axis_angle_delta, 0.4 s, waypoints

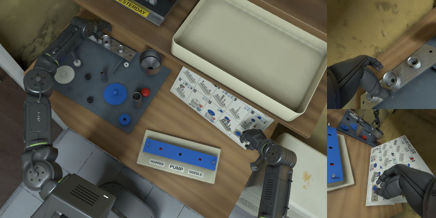R 601 -259 173, 0 0 -100, 51 86 0, 8, tips 12 29 104, 20 50 105, 5 50 105, -8 34 56, -18 32 50. L 662 508 75, 0 0 -100, -99 -13 0, 62, tips 12 -2 105, 20 -77 105, 5 -76 105, -8 -34 55, -18 -33 50. Base. Camera 182 -125 1251, 29 17 -94, 60 -80 5

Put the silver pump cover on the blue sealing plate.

right gripper: 0.8; thumb: 0.0 0.0 0.0; index: 0.0 0.0 0.0; middle: 0.1 -0.1 0.0; ring: 0.0 0.1 0.0; little: 0.0 0.0 0.1
left position: 0.2 -0.3 -0.9; rotation: 0.42 -0.89 -0.19 0.1; gripper: 6.0; thumb: 0.0 -0.2 0.0; index: 0.0 0.0 0.0; middle: 0.0 0.1 0.0; ring: 0.0 0.0 0.0; little: 0.1 0.0 0.0
base: 0.0 0.0 0.0
